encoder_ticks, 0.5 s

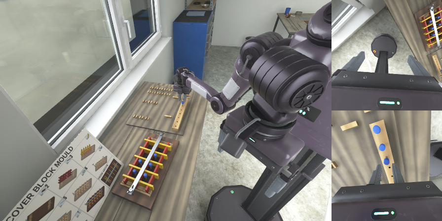R joints -1 17 95 73 7 -91 49, 25 -693 108, 0 1 -100, -49 87 1, 26. L joints 159 4 -126 110 -34 55 -158, 375 -25 520, 0 0 -100, 0 -100 0, 110. Torso joints 896. Base. Camera 602 56 854, -38 -64 -66, -84 55 -5
2032,2245,3126,2880,2133,1016,2602,26,3856,2090,612,3303,1657,2671,253,110,896,0,0,2048

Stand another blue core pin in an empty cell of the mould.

2029,2257,3137,2850,2129,1036,2596,26,3856,2090,612,3303,1657,2671,253,110,896,0,0,2048
